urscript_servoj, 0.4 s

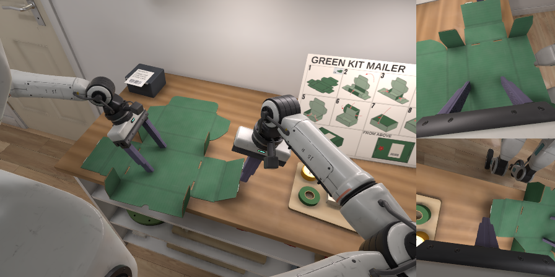R joints 86 59 -86 102 -84 85 -141, 455 -264 54, -1 17 -98, -6 98 17, 0. L joints 91 33 -103 98 -79 55 -28, 465 25 19, 2 -43 -90, -100 -4 0, 89. Torso joints 290. Base. Camera 57 -288 647, 63 21 -75, 31 -95 0
servoj([1.5000, 1.0331, -1.4986, 1.7812, -1.4684, 1.4797, -2.4591]) # right
rq_move(255) # right
servoj([1.5885, 0.5735, -1.7918, 1.7090, -1.3780, 0.9578, -0.4828]) # left
rq_move(77) # left
set_torso([0.290])
set_base([0.000, 0.000, 0.0000])

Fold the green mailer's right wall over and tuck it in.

servoj([1.4237, 1.0730, -1.4735, 1.7341, -1.2739, 1.3153, -2.5909]) # right
servoj([1.5693, 0.5638, -1.8073, 1.6984, -1.3947, 0.9449, -0.4833]) # left
rq_move(76) # left
set_torso([0.288])
set_base([0.000, 0.000, 0.0001])
